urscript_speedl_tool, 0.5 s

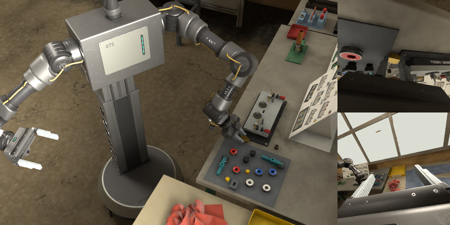R -448 972 750, 96 7 -26, -27 5 -96, 110. L 285 1413 1139, 62 78 -6, 37 -23 90, 29. Camera 1435, -3 73 68, 100 5 0

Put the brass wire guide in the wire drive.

speedl(in_tool([0.000, 0.000, 0.000, 0.00, 0.00, 0.00]), a=5) # right
rq_move(0) # right
speedl(in_tool([-0.031, 0.016, -0.044, 0.00, -0.01, -0.03]), a=5) # left
rq_move(255) # left
